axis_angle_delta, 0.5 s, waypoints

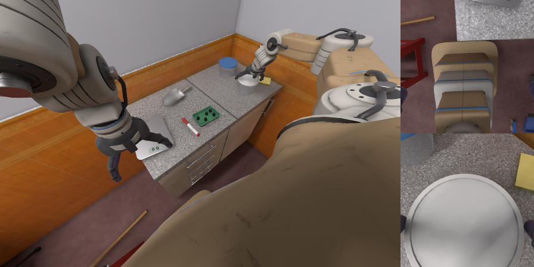R 444 -723 85, 39 -42 -82, -73 -68 0, 126, tips 0 -73 146, 0 70 147. L 283 -27 221, 0 0 -100, 0 -100 0, 126, tips 0 75 146, 0 -74 147. Camera 80 -50 552, 43 -36 -83, -64 -77 0

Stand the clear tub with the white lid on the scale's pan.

right position: 0.1 -0.1 -0.3; rotation: -0.25 -0.95 -0.20 0.2; gripper: 10.6; thumb: 0.0 0.6 0.3; index: 0.0 -1.9 0.4
left position: 0.0 0.0 0.0
